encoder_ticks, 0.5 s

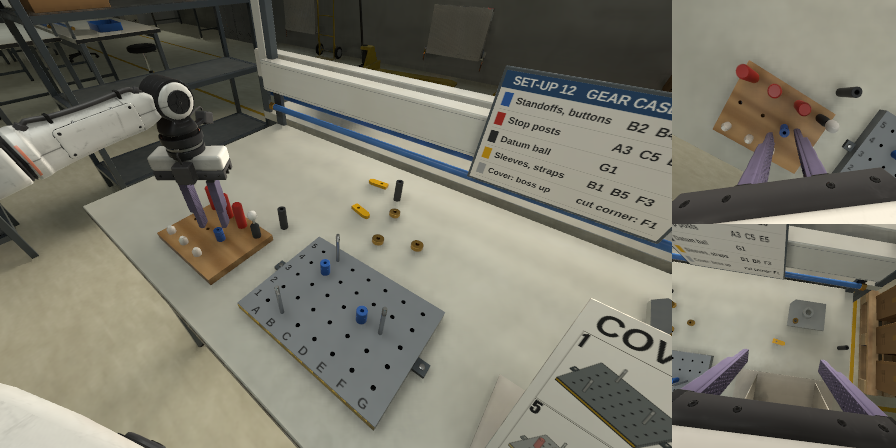R joints 124 64 -91 110 -81 105 -117, 438 -334 310, 28 -9 -95, -31 -95 0, 128. L joints 77 64 -73 79 84 -94 36, 494 455 76, 0 -1 -100, 37 -93 1, 37. Torso joints 373. Base. Camera 148 31 499, 69 27 -67, 37 -93 0
3461,2775,1014,3295,1124,3247,719,128,2919,2776,1219,2951,3002,980,2459,37,373,0,0,2048

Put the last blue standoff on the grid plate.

3461,2775,1014,3295,1124,3247,720,128,2908,2777,1216,2955,2996,994,2462,37,373,0,0,2048
